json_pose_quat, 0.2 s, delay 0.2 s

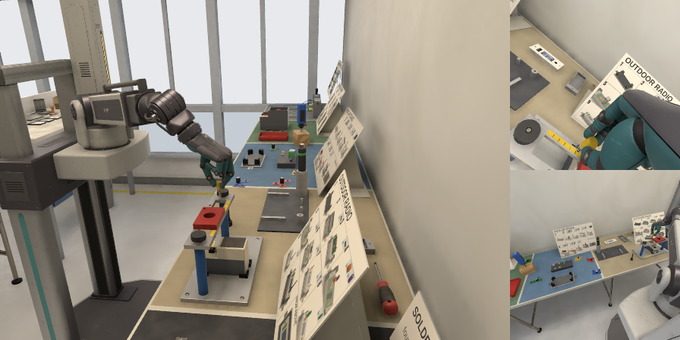R 539 -337 227, 1 0 -100, 100 -1 1, 8, tips 15 34 122, 24 57 122, 6 58 123, -8 28 65, -17 31 57. Base. Camera 767 -1233 587, -14 93 -34, 99 14 -3
{"arm": {"position": [0.539, -0.337, 0.227], "rotation": [0.002, 0.710, 0.704, 0.003], "gripper": 0.008, "thumb": [0.015, 0.034, 0.122], "index": [0.024, 0.057, 0.122], "middle": [0.006, 0.058, 0.123], "ring": [-0.008, 0.028, 0.065], "little": [-0.017, 0.031, 0.057]}, "base": [0.000, 0.000, 0.000]}

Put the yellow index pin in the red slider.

{"arm": {"position": [0.506, -0.372, 0.217], "rotation": [-0.001, 0.710, 0.704, -0.001], "gripper": 0.000, "thumb": [0.016, 0.045, 0.118], "index": [0.023, 0.053, 0.120], "middle": [0.006, 0.052, 0.121], "ring": [-0.008, 0.028, 0.064], "little": [-0.016, 0.031, 0.058]}}
